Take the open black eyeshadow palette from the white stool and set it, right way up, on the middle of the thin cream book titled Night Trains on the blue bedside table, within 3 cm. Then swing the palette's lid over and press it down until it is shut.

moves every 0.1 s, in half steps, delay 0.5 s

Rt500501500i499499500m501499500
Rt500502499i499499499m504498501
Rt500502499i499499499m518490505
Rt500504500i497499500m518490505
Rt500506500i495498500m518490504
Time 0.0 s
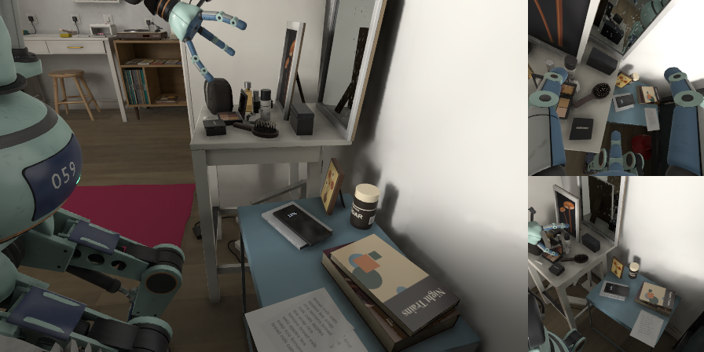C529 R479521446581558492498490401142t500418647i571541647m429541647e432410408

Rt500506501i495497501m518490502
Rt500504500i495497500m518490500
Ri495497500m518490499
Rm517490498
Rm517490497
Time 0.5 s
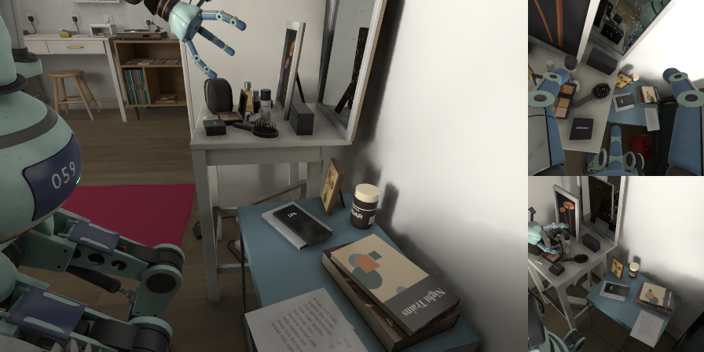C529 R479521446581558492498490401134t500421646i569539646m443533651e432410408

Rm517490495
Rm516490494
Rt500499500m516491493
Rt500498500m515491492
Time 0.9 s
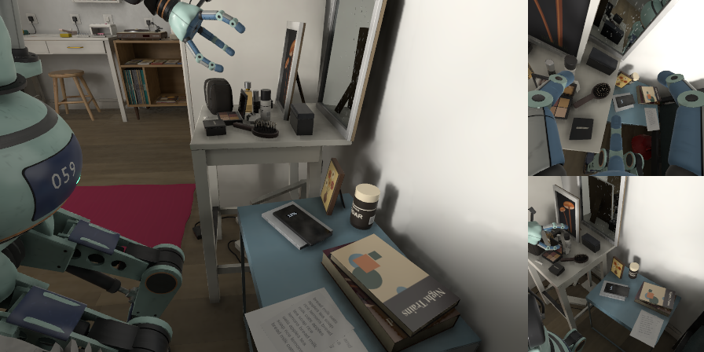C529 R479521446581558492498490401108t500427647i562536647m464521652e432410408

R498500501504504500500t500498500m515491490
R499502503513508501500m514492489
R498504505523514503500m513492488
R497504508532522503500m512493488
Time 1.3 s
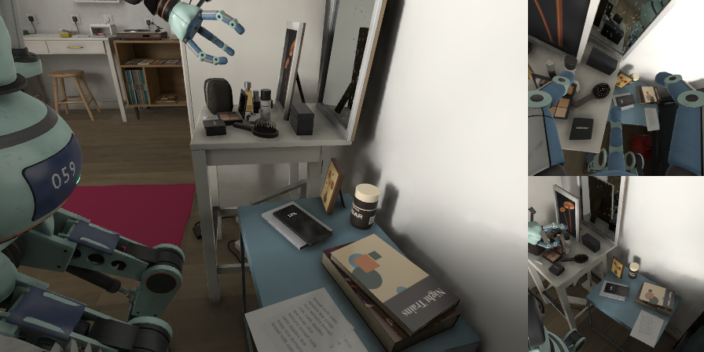C529 R479521446581558492498490401093t500427646i560535647m481511648e432410408

R494504511538526503500m511493487
R494506511545530504500m509495488
R494506511548534505500m506497490
R494506511546534506500m503499492
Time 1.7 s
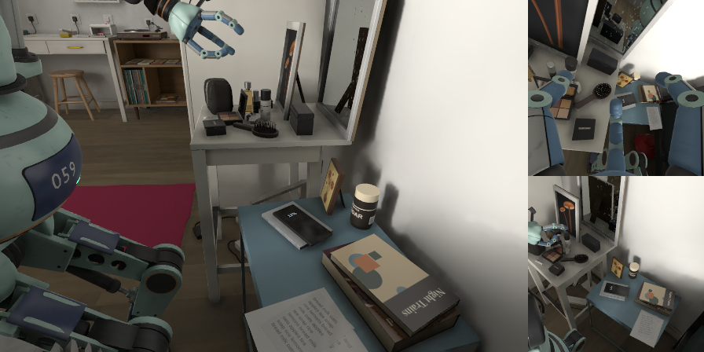C529 R479521447581558493495495400081t500425646i560535647m502499636e432410407

R492506512546534506500m501499493
R492506512544534506500m501499494
R494506511544534506500t500501500m501500494
R494506511544536506500t500502500m500500494
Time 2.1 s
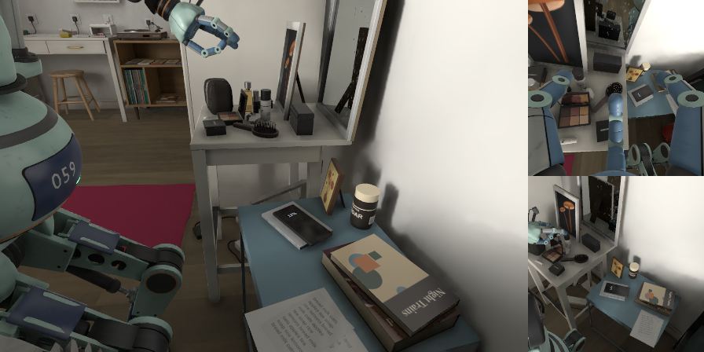C529 R477523449578562495476523406092t500425646i560535647m516491621e432409407

R494506511543536507500m500500494
R492506512543536507500m500500494
R492506512543538507500m500500494
R492506512543538507500m499500494
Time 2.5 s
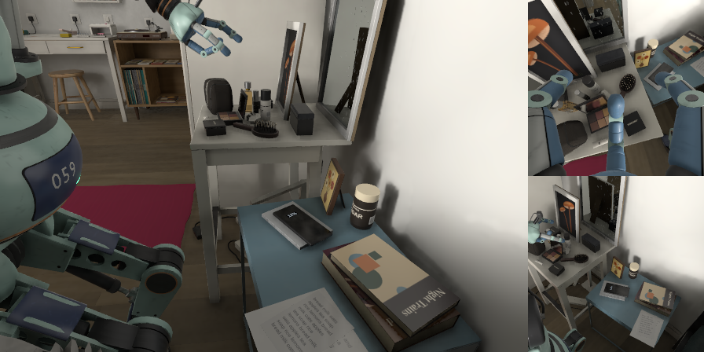C529 R476524451575566497452551429094t500425646i560535647m519489612e432409407

R494506511543538507500m499500494
R494506511541538508500m499501494
R494508511542540510500
R491508510540540511500t500501500
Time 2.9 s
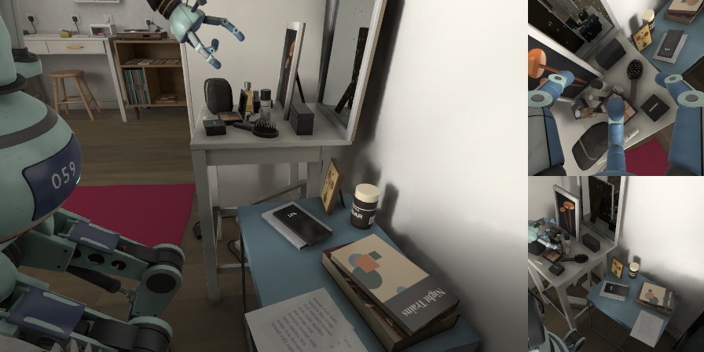C529 R475525454571570499436565460093t500427646i560535647m519489605e432409406

R491508510540540511500
R492508512540540511500t500502500
R494508511537542510500t500502500
R493508510535542510500t500502500
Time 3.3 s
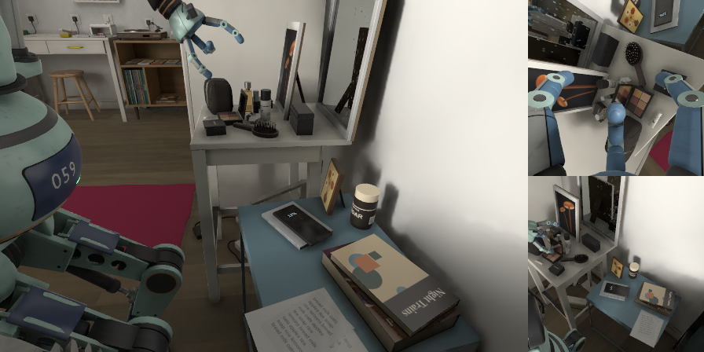C529 R473527457568574503426567508093t500427646i560535647m518489597e432409406

R493510510538542511500t500502500
R493510510538542511500
R493510508534542513500
R493512508534544513500t500501500
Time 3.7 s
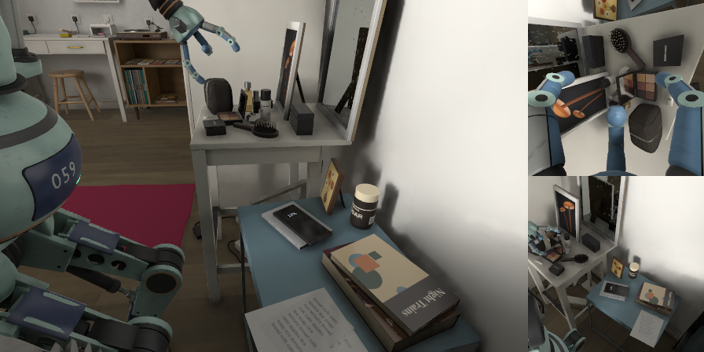C529 R471529459563577506431553550092t500428646i560535647m518490595e432409406

R493512510534544513500
R493512510534546513500
R493514508532546512500t500501500
R492516506530544513500
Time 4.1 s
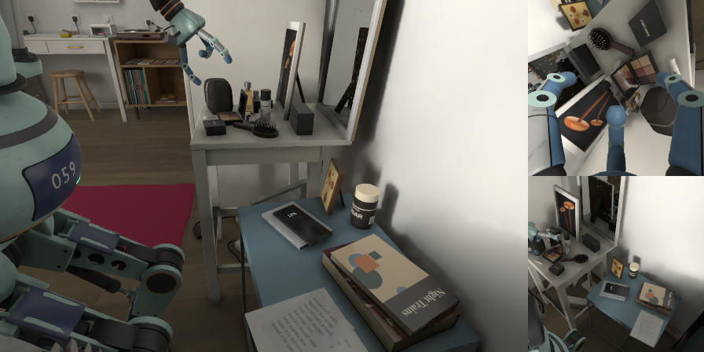C529 R469531462559580508449529581090t500431646i560535647m518490595e433410407

R494514505528540514500
R495512504525536511500
R496510502517528510500
R498506501510518507500
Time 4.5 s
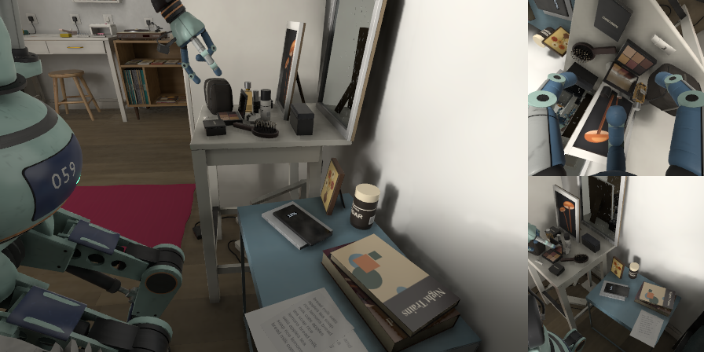C529 R468534464554583510479501598090t500431646i560535647m518490595e434410407

R500504500505510502500
R500502500503504501500
hold
R500500500
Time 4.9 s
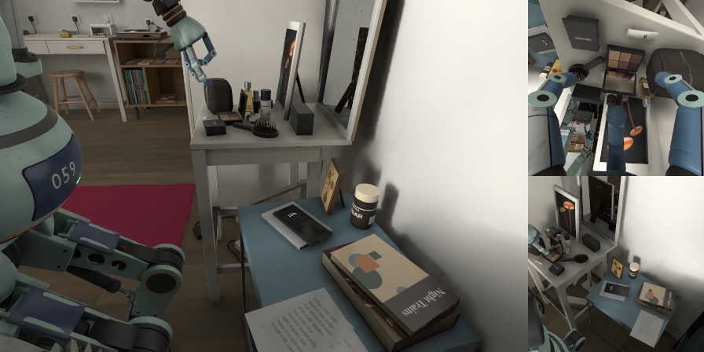C529 R466537465550586512512480597089t500432646i560535647m518490595e434412409

hold
hold
R510514502
R522530505
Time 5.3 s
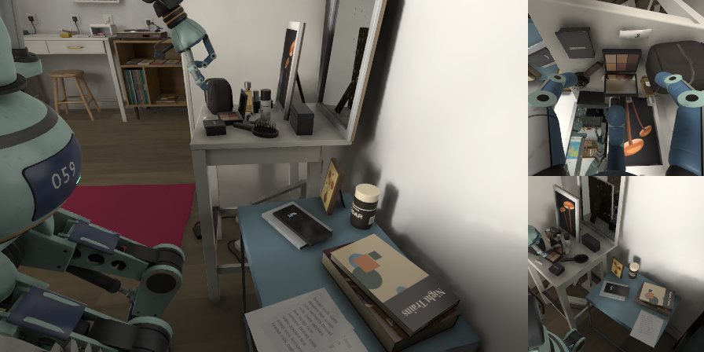C529 R466538465549587512522475594089t500432646i560535647m518490595e435412409

R535544510
R542554512
R545556513498500501500
R541552513
R529540511499500498500
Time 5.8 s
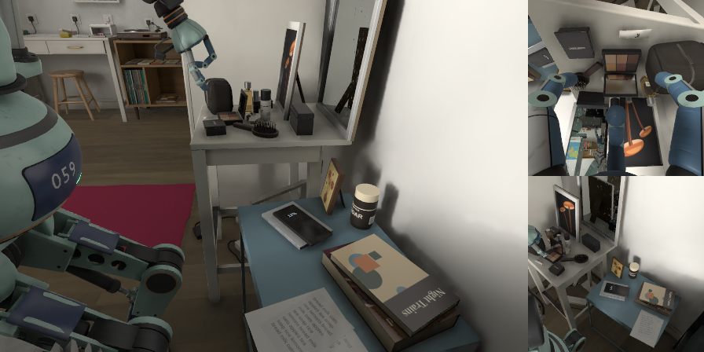C529 R466539465549587512521475594089t500432646i560535647m518490595e435413409

R517528510
R510522509
R508520507
R504518509
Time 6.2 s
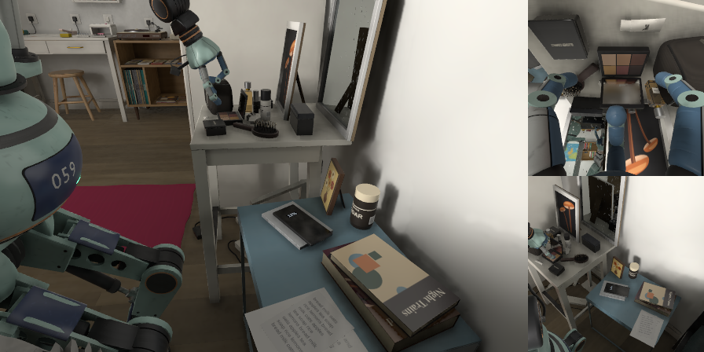C529 R475550468548587511522476595089t500432646i560535647m518490595e441422415

R502520510
R502520510
R503520507
R502520504
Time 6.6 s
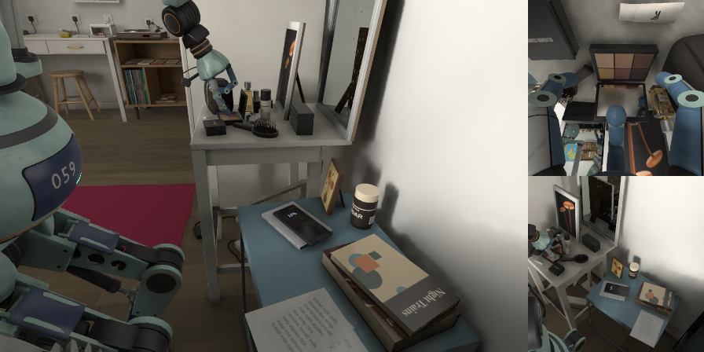C529 R480558470549587510522477595089t500432646i560534647m518490595e444429419

R500518500
R500512500
Rt500501500
hold
